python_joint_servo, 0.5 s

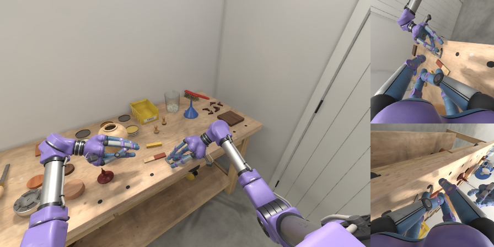R joints 22 22 82 106 -112 -17, 640 -233 27, 18 74 -64, 46 51 72, 0, tips 0 28 160, 32 5 190, -1 36 190, -28 4 189. L joints 41 -5 65 -159 125 127, 672 -31 147, -10 -91 -39, -91 25 -34, 0, tips 0 -27 160, 32 -5 189, -1 -35 190, -32 -4 190. Camera 100 -36 667, 74 -34 -58, -41 -91 0
right.servo_j([0.385, 0.386, 1.429, 1.855, -1.949, -0.291])
right.gripper.move(0.000)
right.move_thumb(0.000, 0.028, 0.160)
right.move_index(0.032, 0.005, 0.190)
right.move_middle(-0.001, 0.036, 0.190)
right.move_ring(-0.028, 0.004, 0.189)
left.servo_j([0.712, -0.079, 1.131, -2.769, 2.176, 2.225])
left.gripper.move(0.000)
left.move_thumb(0.000, -0.027, 0.160)
left.move_index(0.032, -0.005, 0.189)
left.move_middle(-0.001, -0.035, 0.190)
left.move_ring(-0.032, -0.004, 0.190)

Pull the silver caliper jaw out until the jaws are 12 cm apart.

right.servo_j([0.386, 0.385, 1.424, 1.852, -1.953, -0.286])
right.move_thumb(0.000, 0.029, 0.159)
right.move_middle(-0.001, 0.034, 0.189)
right.move_ring(-0.040, -0.004, 0.191)
left.servo_j([0.826, -0.183, 0.885, -2.805, 2.026, 2.568])
left.move_thumb(0.000, -0.028, 0.159)
left.move_index(0.032, -0.006, 0.189)
left.move_middle(-0.001, -0.033, 0.189)
